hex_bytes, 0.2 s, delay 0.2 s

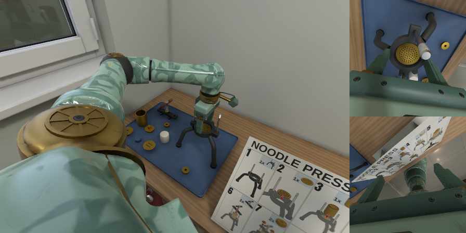R 358 229 122, 0 100 0, 50 0 -87, 110. L 120 444 479, 0 100 0, -61 0 -79, 75. Base. Camera 1456, 0 64 76, 100 0 0

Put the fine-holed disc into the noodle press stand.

8008008008008008000007CA8037778137F478C50D800800800
